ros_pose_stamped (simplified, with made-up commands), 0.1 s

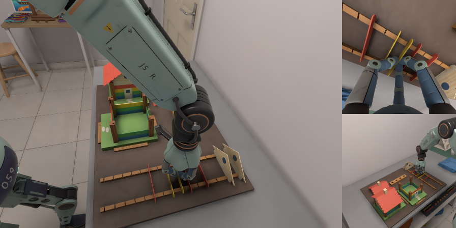R 532 -116 846, 0 0 -100, 100 0 0, 0, tips 0 -9 146, 5 3 146, -5 3 145. Base. Camera 409 -334 1320, 25 67 -70, 96 -27 8
pose: {position: {x: 0.5323, y: -0.1163, z: 0.8456}, orientation: {x: 0.707, y: 0.707, z: 0.000, w: 0.003}}
gripper: {position: 0.0000}
thumb: {thumb_x: 0.0000, thumb_y: -0.0087, thumb_z: 0.1457}
index: {index_x: 0.0050, index_y: 0.0032, index_z: 0.1455}
middle: {middle_x: -0.0051, middle_y: 0.0033, middle_z: 0.1451}
base: {forward: 0.0000, left: 0.0000, turn_left: 0.000}

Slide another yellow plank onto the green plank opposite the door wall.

pose: {position: {x: 0.5323, y: -0.1159, z: 0.8834}, orientation: {x: 0.707, y: 0.707, z: -0.001, w: 0.003}}
gripper: {position: 0.0276}
thumb: {thumb_x: 0.0000, thumb_y: 0.0136, thumb_z: 0.1308}
index: {index_x: -0.0222, index_y: -0.0125, index_z: 0.1210}
middle: {middle_x: 0.0227, middle_y: -0.0132, middle_z: 0.1206}
